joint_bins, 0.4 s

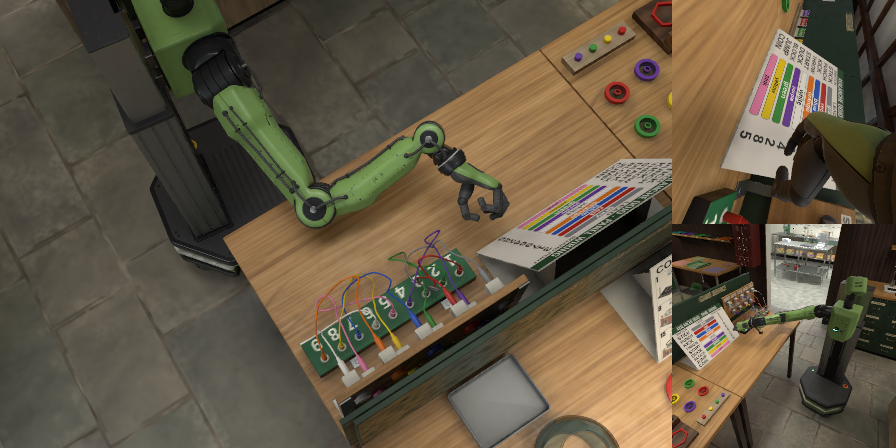R joints 20 63 95 -85 -5, 461 -668 929, -30 -82 -49, 93 -37 6, 9, tips 18 30 107, 18 64 108, 6 43 74, -10 40 66. Torso joints 521. Base. Camera -3 -1126 2512, 10 35 -93, 91 -42 -6

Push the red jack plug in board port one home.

118 133 121 113 136 24 128 128 128 128 128 128 128 128 128 128 128 128 128 128 128 128
